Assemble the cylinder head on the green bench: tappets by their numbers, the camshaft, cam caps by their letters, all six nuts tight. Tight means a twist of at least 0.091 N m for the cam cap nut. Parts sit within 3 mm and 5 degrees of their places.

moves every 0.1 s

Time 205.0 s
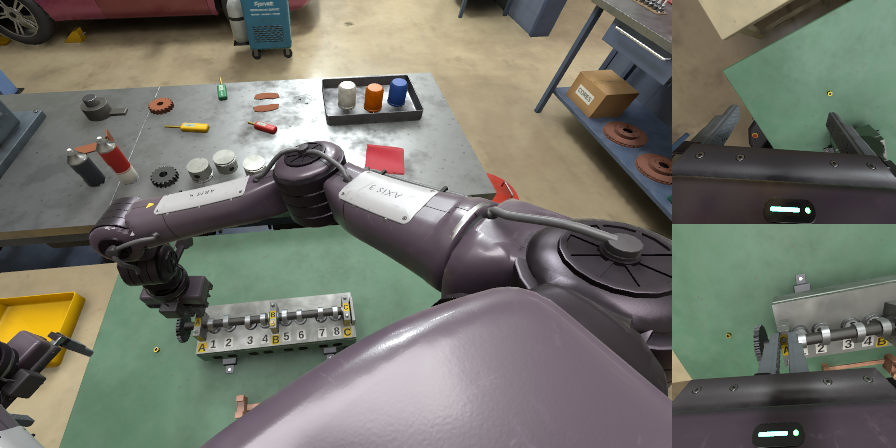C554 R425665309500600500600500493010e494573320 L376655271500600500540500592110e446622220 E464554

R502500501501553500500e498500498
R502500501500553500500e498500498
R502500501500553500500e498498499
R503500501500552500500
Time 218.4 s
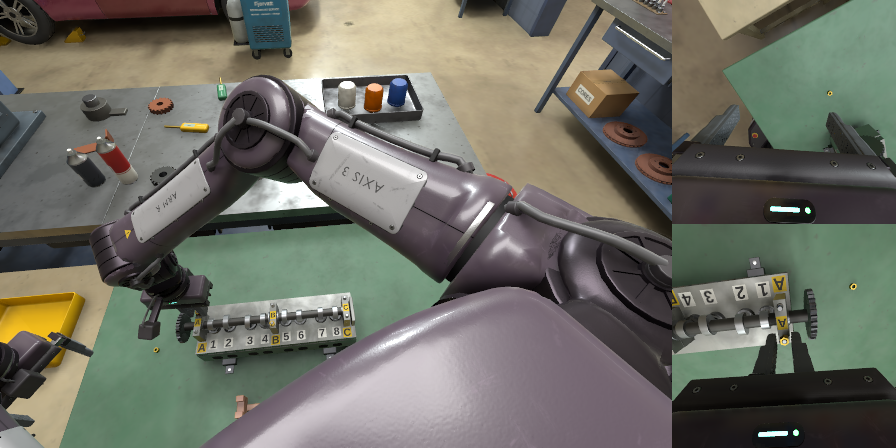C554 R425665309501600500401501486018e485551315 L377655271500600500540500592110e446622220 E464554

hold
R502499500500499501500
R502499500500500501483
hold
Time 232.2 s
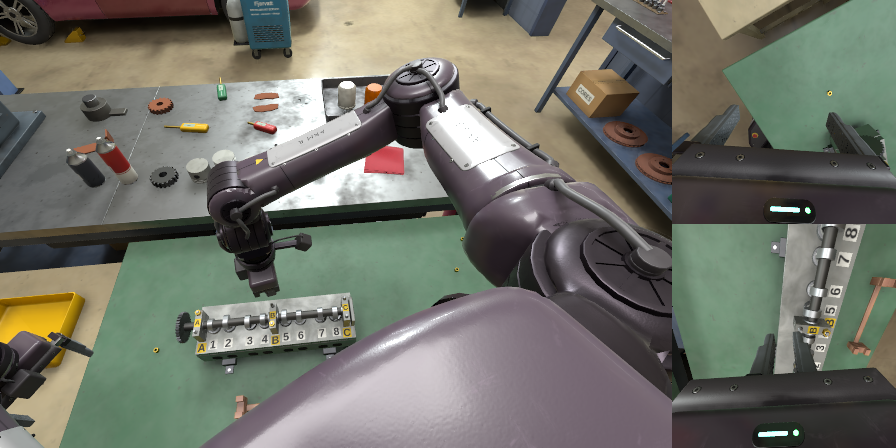C554 R467656321500600500534500406022e532558342 L376655271500600500540500592110e446622220 E464554

R551503513500483500500
R551505512500483500500
R551506512500483499500
R550507513500483499500
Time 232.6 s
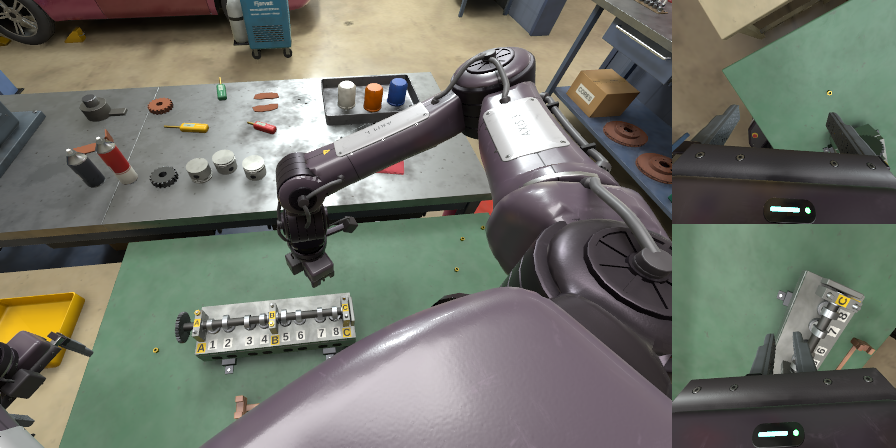C554 R489658327500600500557500418022e554556343 L376655271500600500540500592110e446622220 E464554

R549508513500483500500
R550509512500483500500
R550509512500482500500
R549509512500482500500
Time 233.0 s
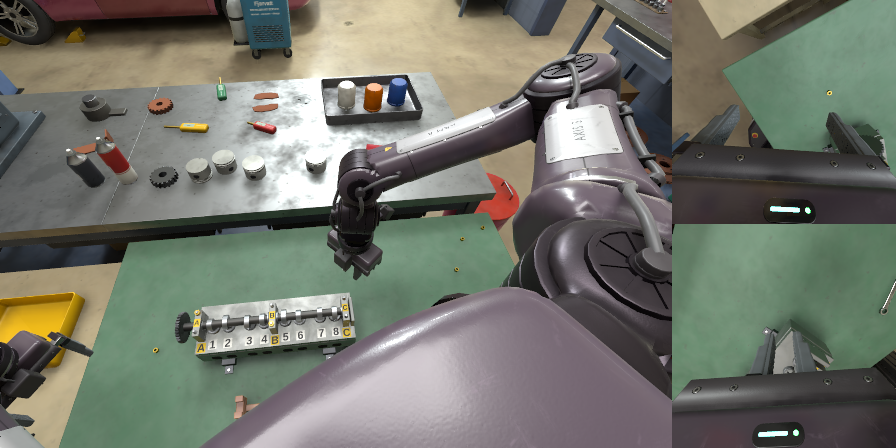C554 R511662333500600500577500436022e575555336 L376655271500600500540500592110e446622220 E464554

R549510512500483500500
R549510512501483500500
R549511512501483500500
R549511511500483500500
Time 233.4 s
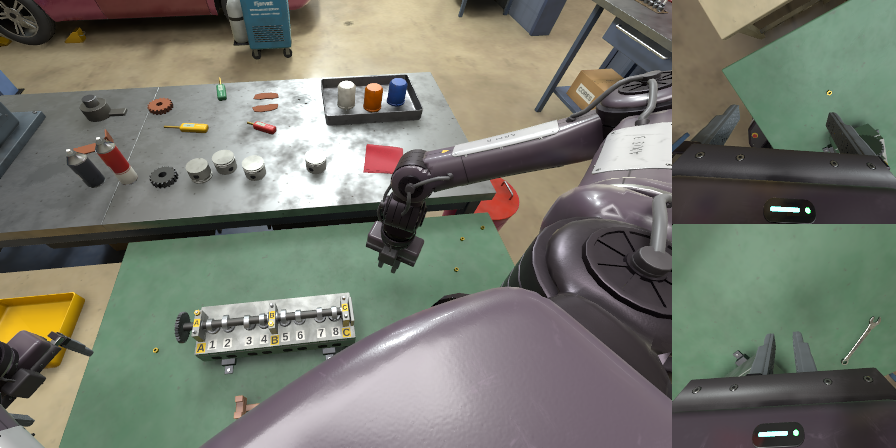C554 R533667340500600500591500458022e593554325 L376655271500600500540500592110e445622220 E464554

R548512511500482500500
R548512512501482500500
R548512512501483499500
R548512512500483499500
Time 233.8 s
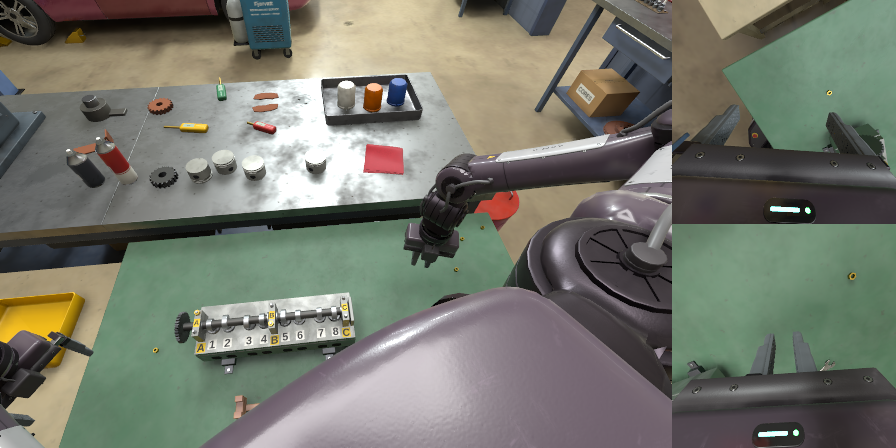C554 R555673346500600500599500484022e602553315 L376655271500600500540500592110e445622220 E464554

R548512512500483500500
R548512512500483500500
R548514511500483500500
R540519509501486500500
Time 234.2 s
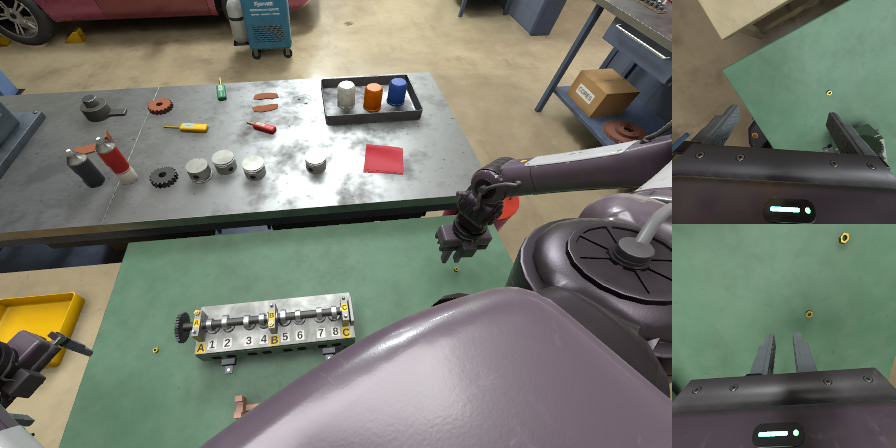C554 R574678351500600499600500507022e604552312 L376655271500600500540500592110e445622220 E464554

R530523507501489500500
R516522504
R505518500500498500500
R500509499
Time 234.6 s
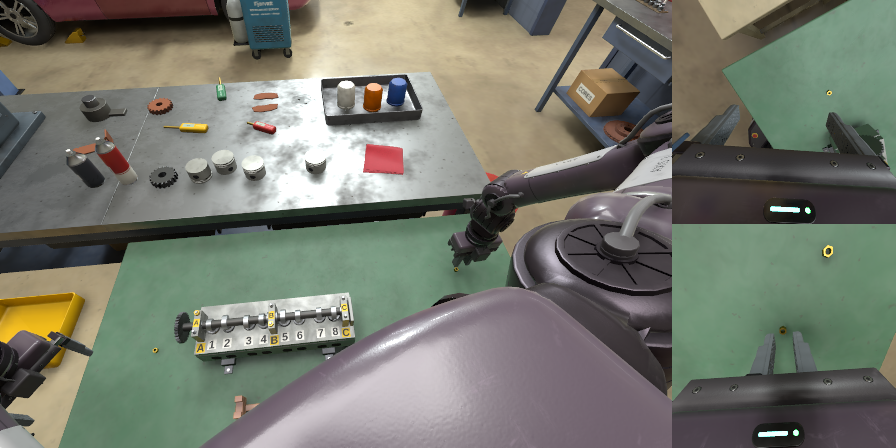C554 R585688354500600500598500520022e600555317 L376655271500600500540500592110e445622220 E464554

hold
hold
R500499498
hold
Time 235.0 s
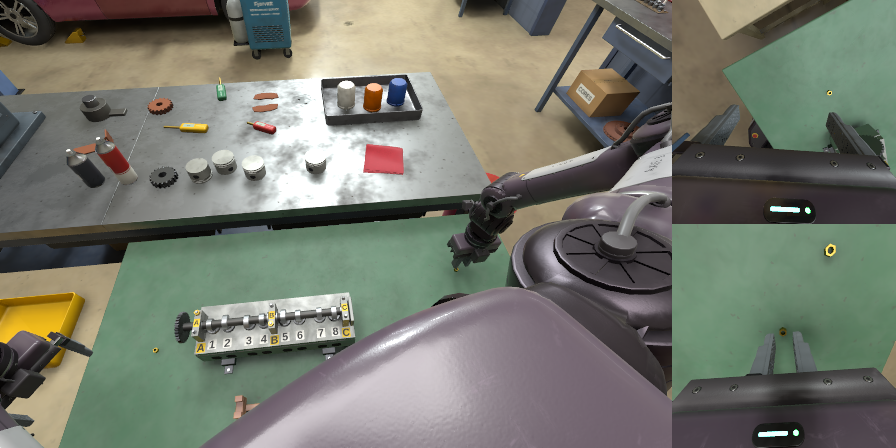C554 R585689354500600500598500520022e600555318 L376655271500600500540500592110e445622220 E464554

R499502498501502499500
R499505498501505499500
R500509497500506500500
R500513498500505500500
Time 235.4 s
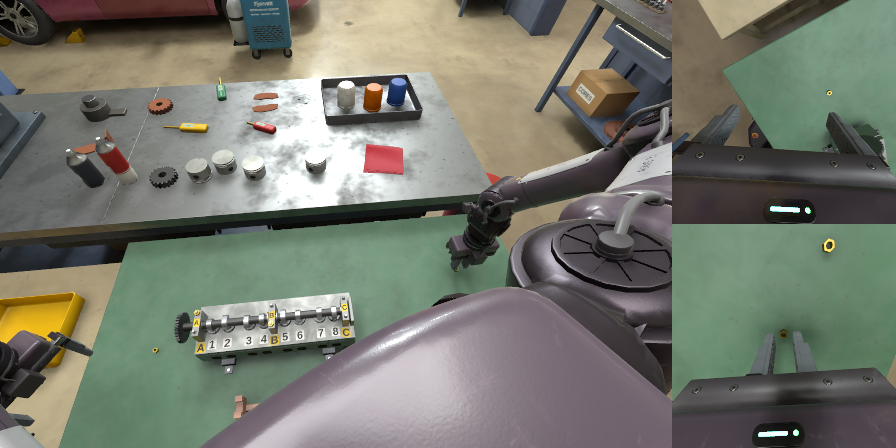C554 R585692354500600500599500514022e598556319 L376655271500600500540500592110e445622220 E464554

R499512498500503500500e493510505
R500508498e496508503
R501504498
hold
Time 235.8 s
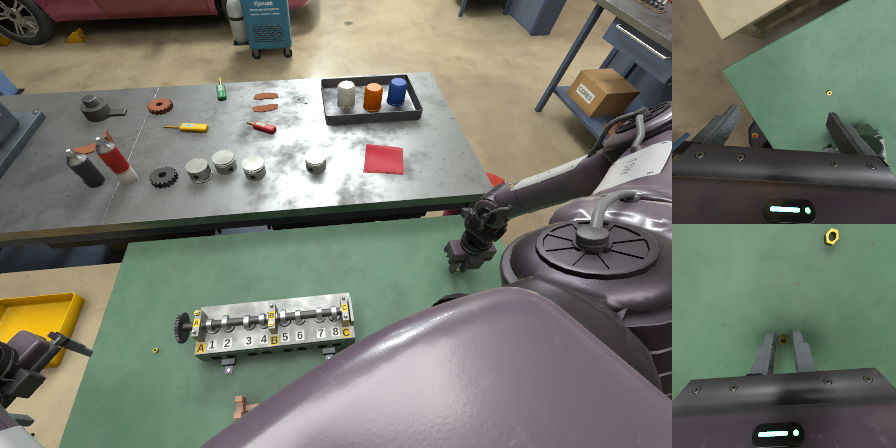C554 R585697353500600500599500512022e596559321 L376655271500600500540500592110e445622220 E464554

R500499499
R500499499500500500478
hold
hold
hold
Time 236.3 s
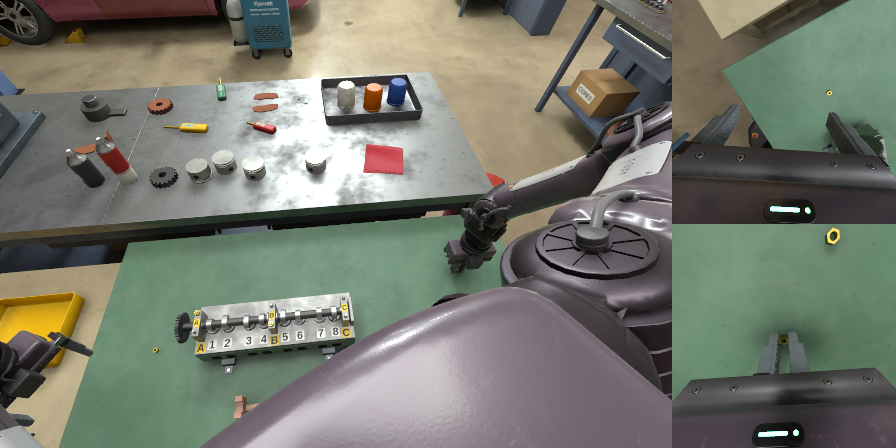C554 R585697353500600500599500512011e596559321 L376655271500600500540500592110e445622220 E464554

hold
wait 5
R499498499
hold
R499499498
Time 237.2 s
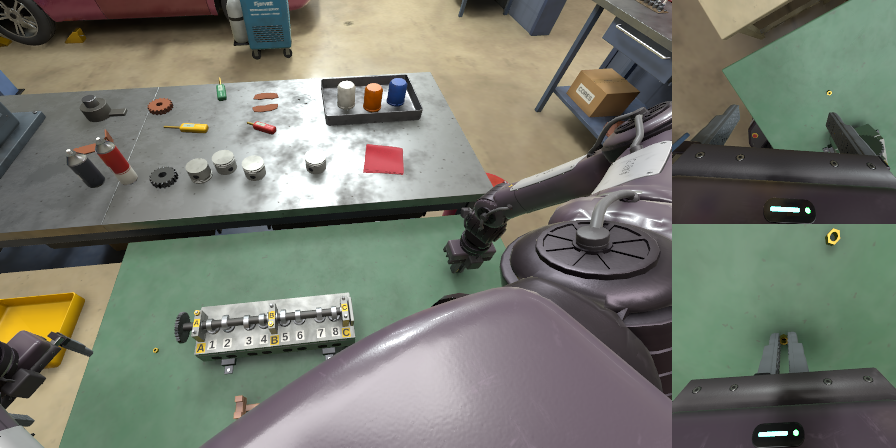C554 R585696353500600500599500512010e596559321 L376655271500600500540500592110e445622220 E464554

hold
hold
R497492498500499500500
R492485497500498500500
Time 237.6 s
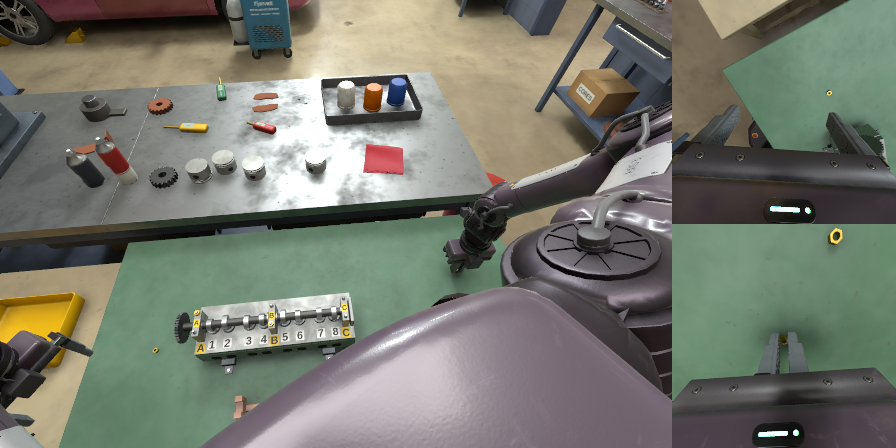C554 R583694353500600500599500513010e597558320 L376655271500600500540500592110e445622220 E464554

R481479493500494500500
R468475489500489500500
R460475486500487500500
R457477485500486500500
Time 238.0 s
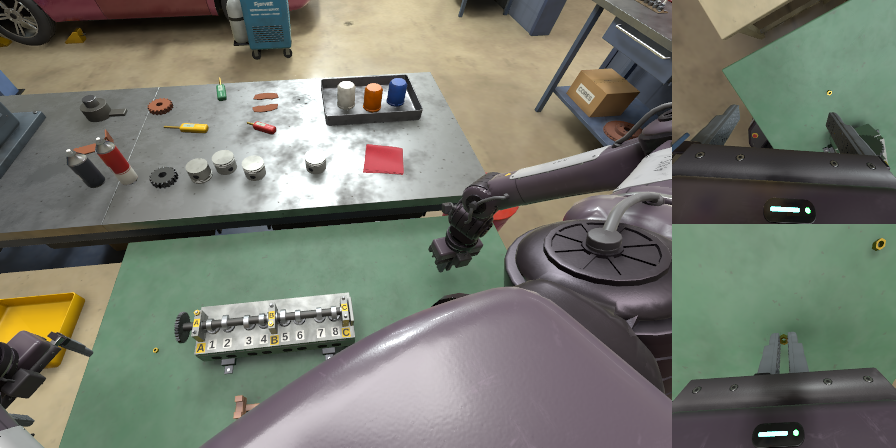C554 R571686349500600500596500526010e600554317 L376655271500600500540500592110e445622220 E464554

R455478486500485500500
R456478485500485500500
R455478485500485500500
R455479485500486500500
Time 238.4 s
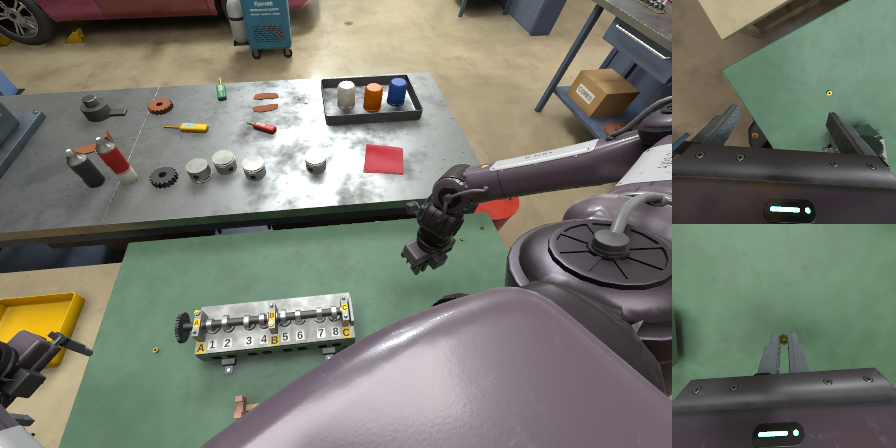C554 R549675342500600501586499550010e600554318 L376655271500600500540500592110e445622220 E464554

R455479485500486500500
R455479485500485500500
R455480484499485500500e479505521
R455481484499485500500e472504524
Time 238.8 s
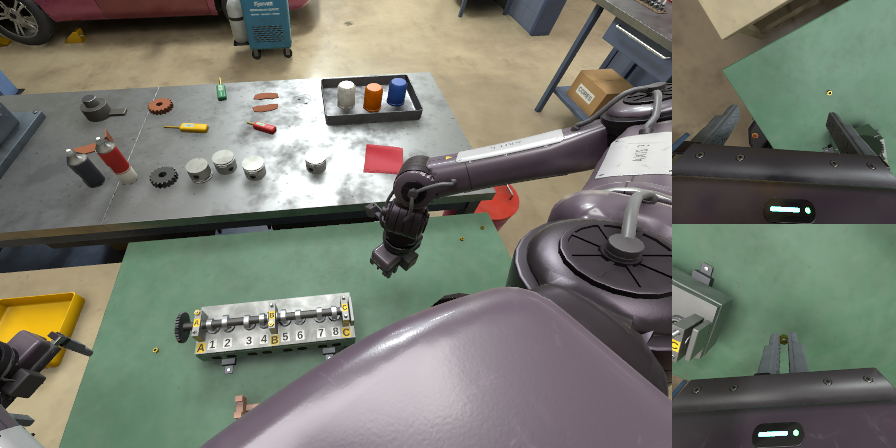C554 R532667336500600500574500567010e593556325 L376655271500600500540500592110e445622220 E464554

R454481485500485500500
R454482484500485500500
R454483484500485500500
R453485484500485500500
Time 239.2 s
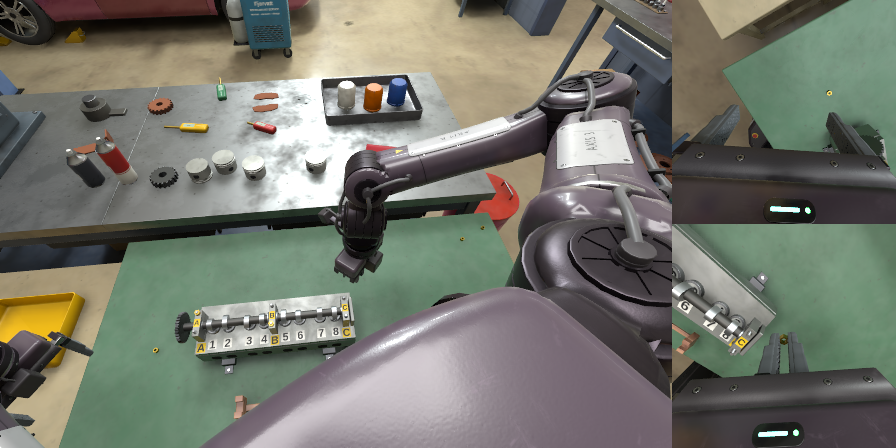C554 R509658328500600500554500584010e578558335 L376655271500600500540500592110e445622220 E464554

R452489484500484500500
R452493484500484500500
R451496483500484500500e445502514
R450498483500484501500e442496510
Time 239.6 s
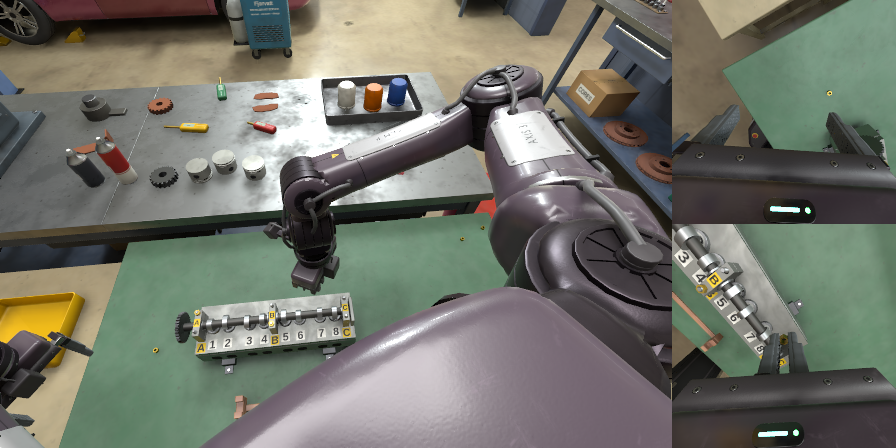C554 R490656322500600500535500594010e555560342 L376655271500600500540500592110e446622220 E464554

R451499483500484500500e441494505
R453500484500484500500e446498500
R460502486500487500500e455502496
R469504489500490501500
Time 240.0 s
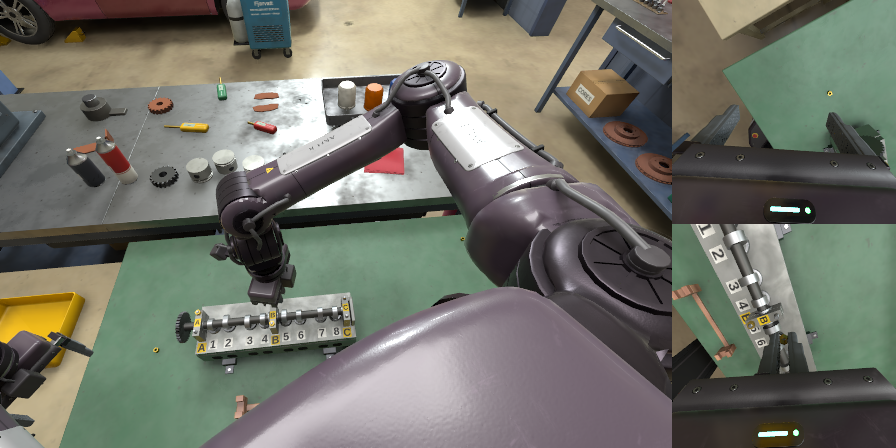C554 R468656314501600500510500599010e532560342 L376655271500600500540500592110e446622220 E464554

R482508493500494501500
R494512497500494500500
R500508500500481500500
R501502500500466501500
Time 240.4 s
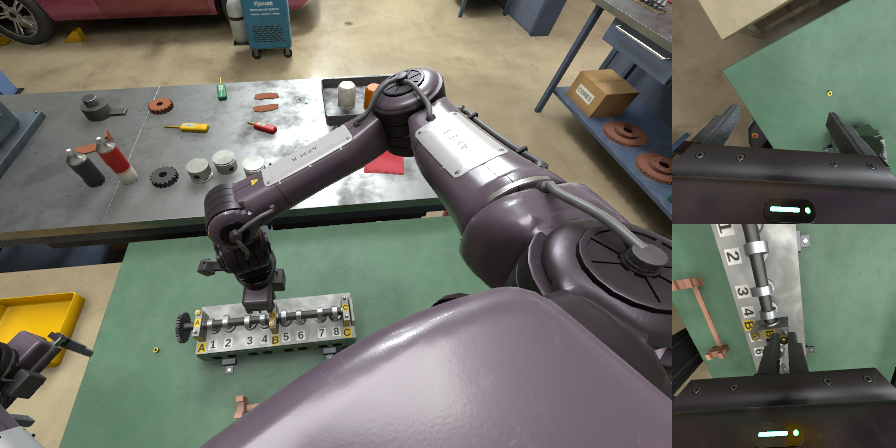C554 R464660313501600500486500599010e525561340 L376655271500600500540500592110e446622220 E464554

R501500499500459501500
R501499499500461500500
R501499499500476500500
hold
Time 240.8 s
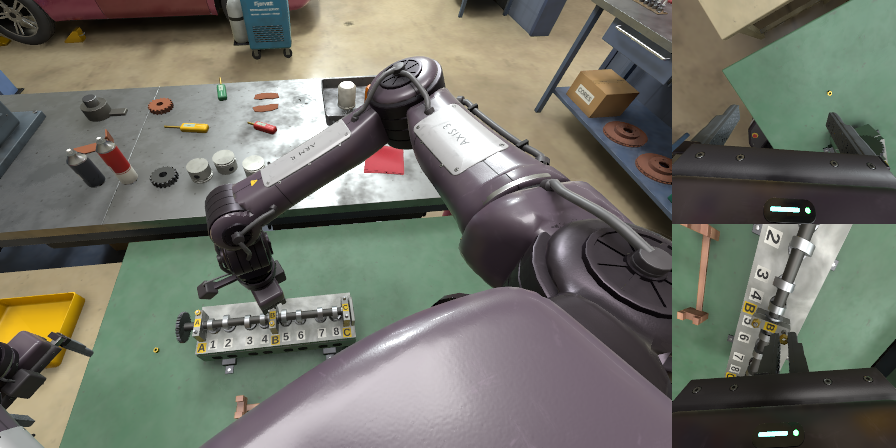C554 R464660313500600500444500583010e524558341 L376655271500600500540500592110e446622220 E464554

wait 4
R501500500
hold
hold
hold
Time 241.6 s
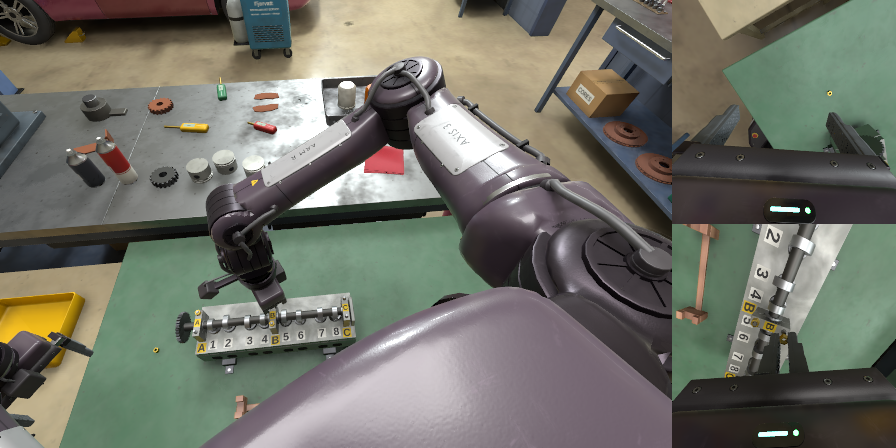C554 R465660314500600500444500583010e525558341 L376655271500600500540500592110e446622220 E464554

R502503499
R502506500
R501507500
R501506500
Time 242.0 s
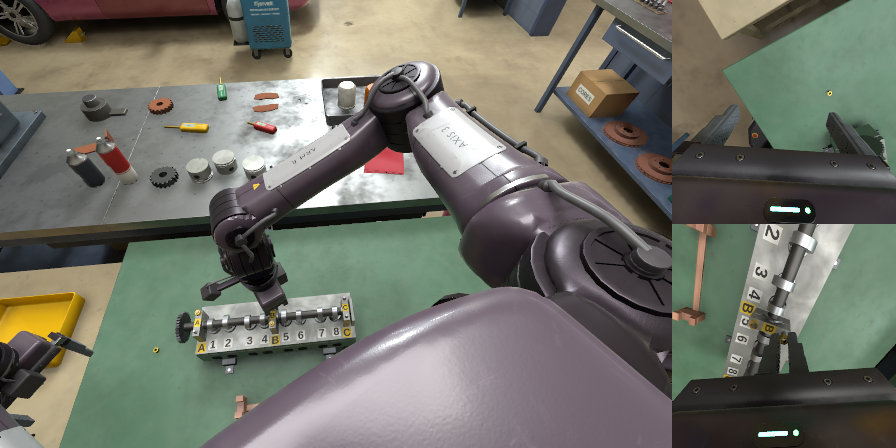C554 R465663314500600500444500583010e524559341 L376655271500600500540500592110e446622220 E464554

R501506499
R501505499
R501503499
hold
hold
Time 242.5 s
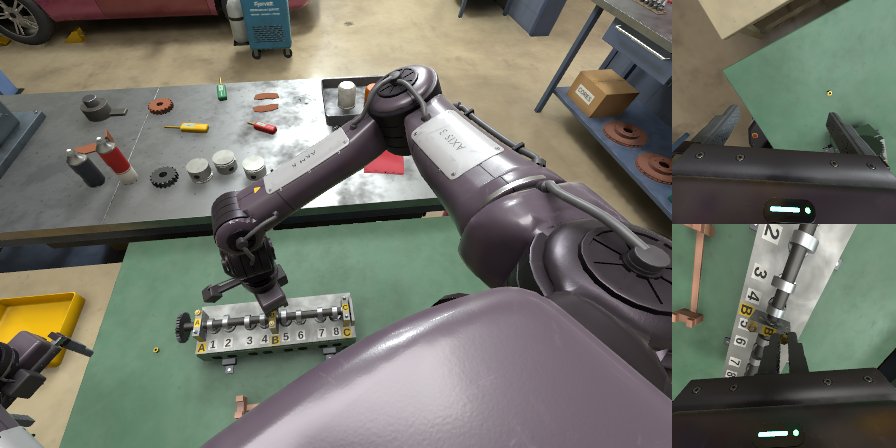C554 R465665314500600500444500583010e524560340 L376655271500600500540500592110e446622220 E464554

R502501500500522499500
R502501500500544500500
R502501500500551500500e504511499
R501501500500552500500
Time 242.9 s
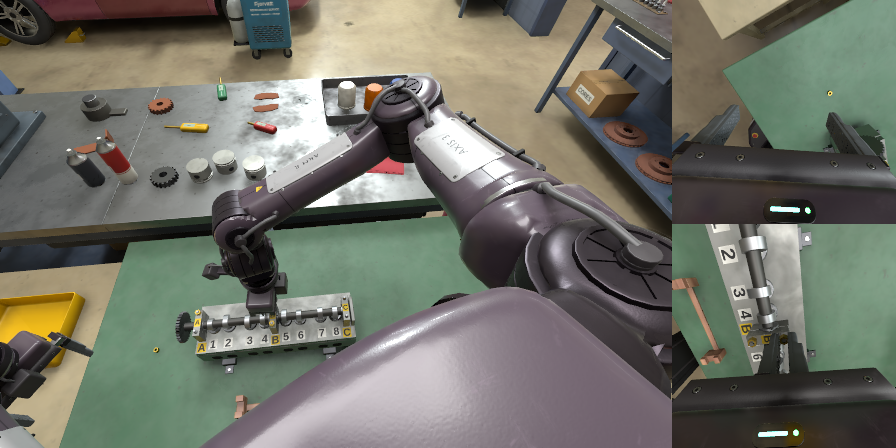C554 R465665314500600500503500600010e526564340 L376655271500600500540500592110e446622220 E464554

R501501500500553500500
R501501500500553500500
R502501500500553500500
R502501500500553500500e501504499
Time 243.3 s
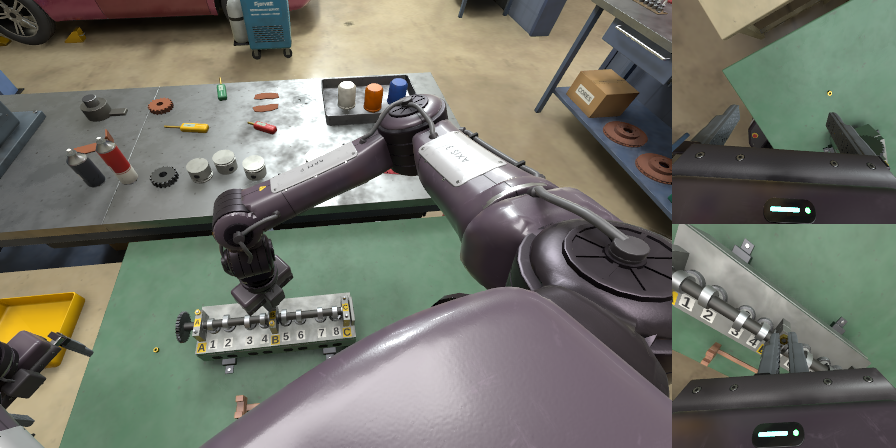C554 R465665314500600500574500567010e528569340 L376655271500600500540500592110e446622220 E464554

R502501501500553500500e499499500
R502501501500552500500
R502501501500552499500e498500500
R502500501500553499500
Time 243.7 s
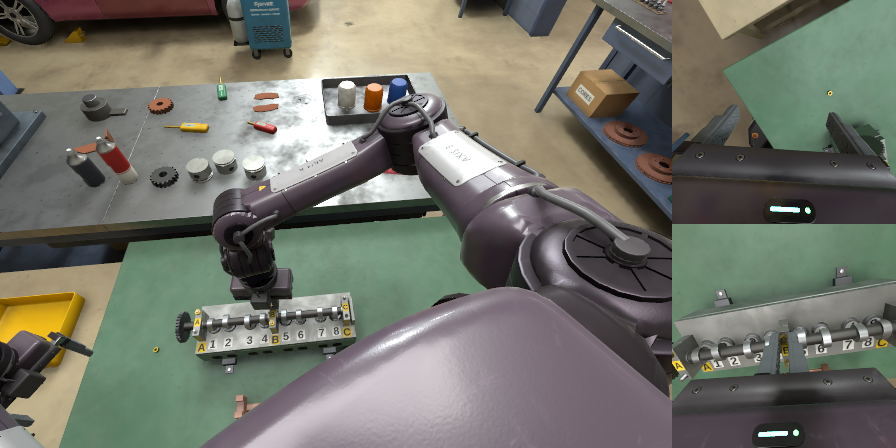C554 R464665314500600500600500494010e528569340 L376655271500600500540500592110e446622220 E464554

R502500501501553499500e498499500
R502500501501553500500e498498500
R503500501500552500500e500499500
R503500501500552499500e499500500
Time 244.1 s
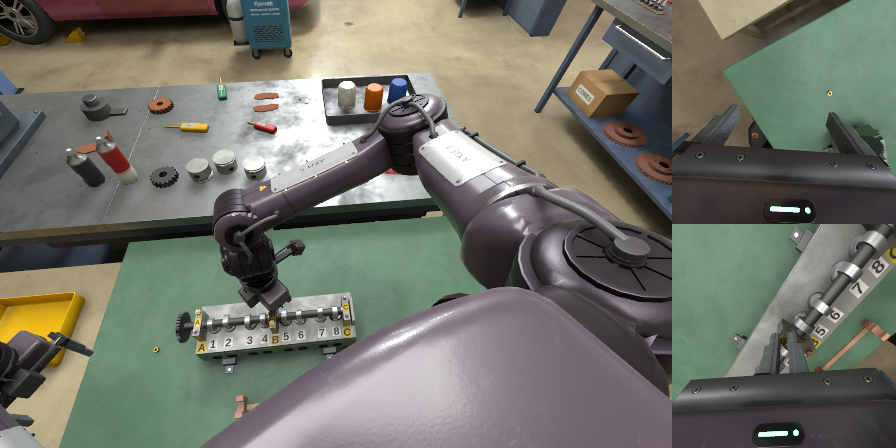C554 R465665314500600500572500431010e529569340 L376655271500600500540500592110e446622220 E464554

R503500501500553499500e499502499
R503500500500553499500e498499500
R503500500500552499500
R503500500500552500500e499499500
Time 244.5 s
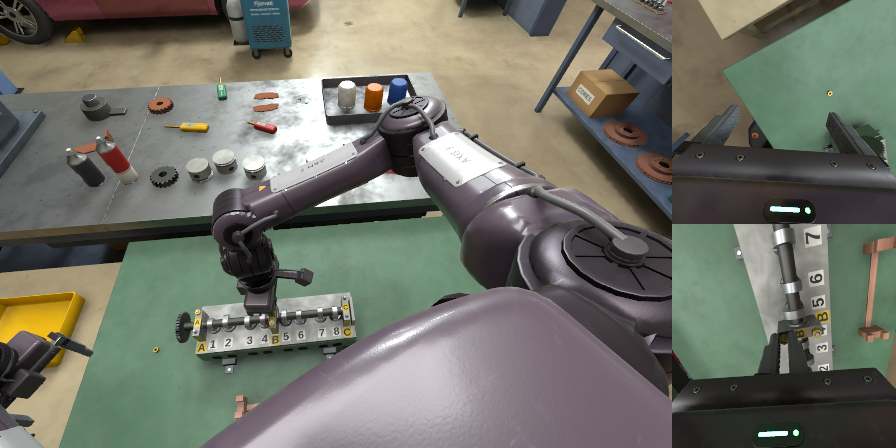C554 R464665314500600500491500400010e529570339 L376655271500600500540500592110e446622220 E464554

R503500500500553500500
R503500500500549499510e501505499
R503500500500530499508
R503500500500511500500
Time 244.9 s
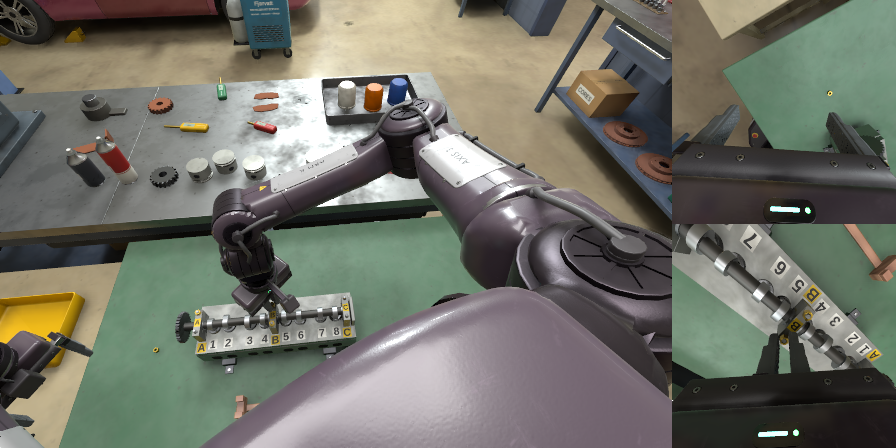C554 R465665314500600500439500421019e529571339 L376655271500600500540500592110e446622220 E464554

hold
R501499499500496500500
R501499499500477499500
R500499499500458500500
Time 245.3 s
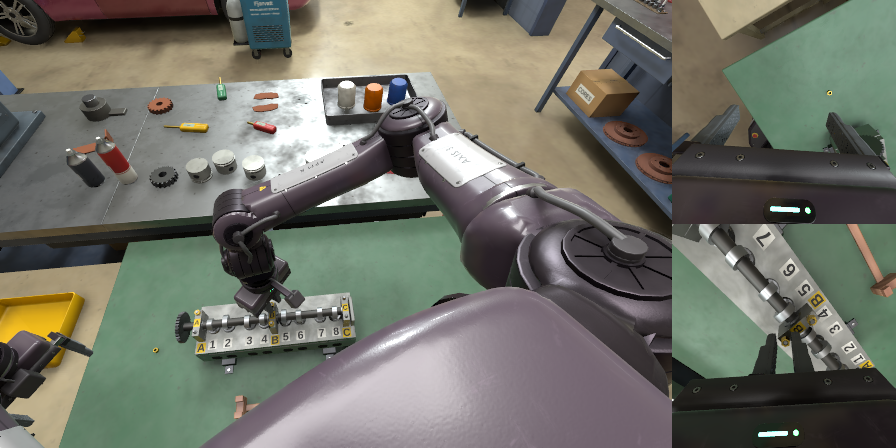C554 R465665314500600500459500409018e528570339 L376655271500600500540500592110e446622220 E464554

R500499499500450500500e494488502
R501500499500448500500
R501499499500447500500
R501499499500448500500e493487501
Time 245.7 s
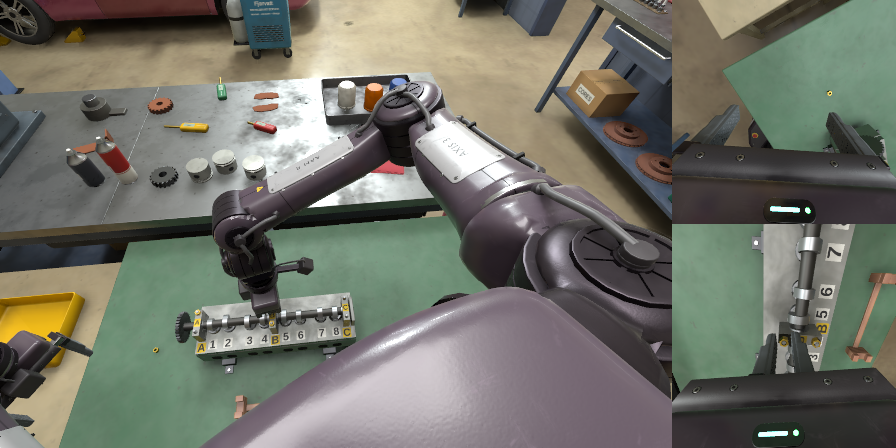C554 R465665313500600500537500407018e526565340 L376655271500600500540500592110e446622220 E464554

R501499500500448500500
R500499500500448500500
R500500499500448500500e491485500
R501500499500448500500
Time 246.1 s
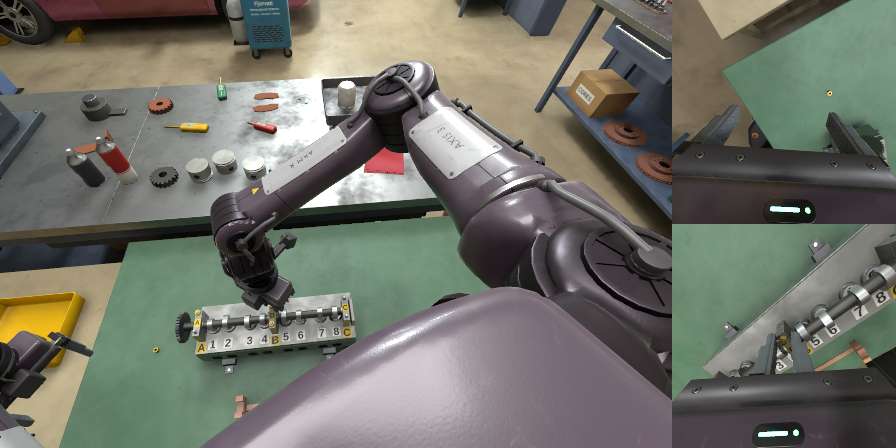C554 R465665314500600500593500462018e523559340 L376655271500600500540500592110e446622220 E464554

R501499500500448500500
R501499499500448500500
R501499499500448500500e491486498
R501499499500448500500
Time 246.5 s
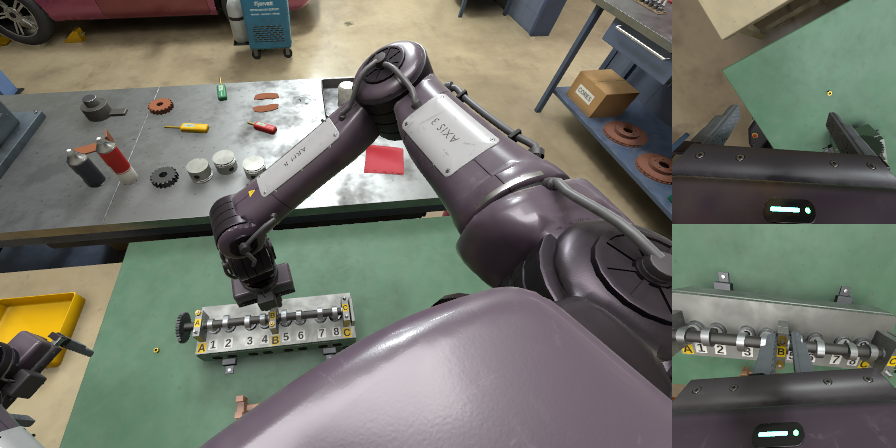C554 R465665314500600500595500531018e520553340 L376655271500600500540500592110e446622220 E464554

R501499499500448500500
R501500499500448500500e496495499 Le498501501
R500499500499448500500e499501500
R501499500499448500500e499500500
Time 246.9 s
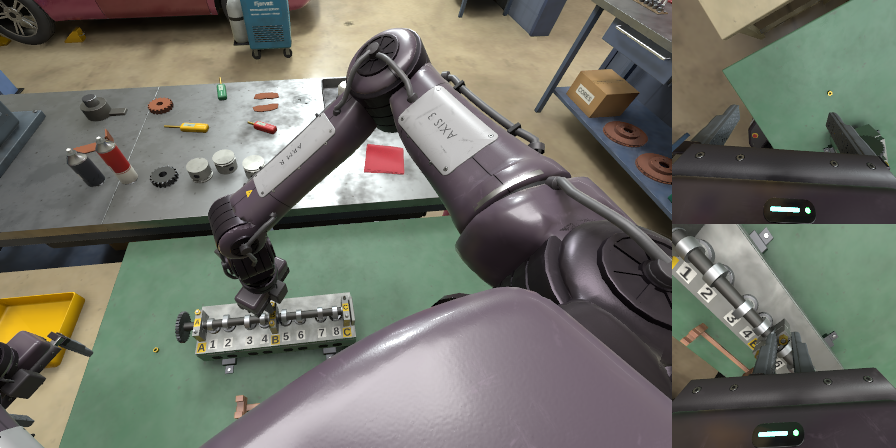C554 R465665314501600500534500594018e518550339 L376655271500600500540500592110e446622220 E464554

R501499500500448500500e500501501
R501500499500447500500e499501500 Le498500502
R501500499500448500500e500501500 Le498498502
R500499500500448501500e500501501
